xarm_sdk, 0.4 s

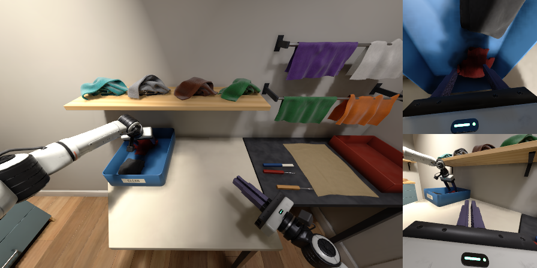R 443 -137 132, 78 63 0, 63 -78 -7, 7. L 730 316 71, 53 13 -84, -19 98 4, 80. Base. Head 0 38. Camera 156 0 576, 79 0 -61, 0 -100 0
right.set_servo_cartesian([443.2, -136.5, 132.2, -90.5, -85.8, -50.6])
right.set_gripper_position(49)
left.set_servo_cartesian([729.9, 315.7, 71.4, 177.4, 32.9, -170.5])
left.set_gripper_position(528)
base.move(0.0, 0.0, 0.0)
head.move(-0.1, 37.8)

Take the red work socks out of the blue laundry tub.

right.set_servo_cartesian([443.3, -136.4, 132.2, -90.6, -85.8, -50.5])
right.set_gripper_position(58)
left.set_servo_cartesian([730.0, 323.4, 71.7, 178.7, 33.1, -170.3])
left.set_gripper_position(475)
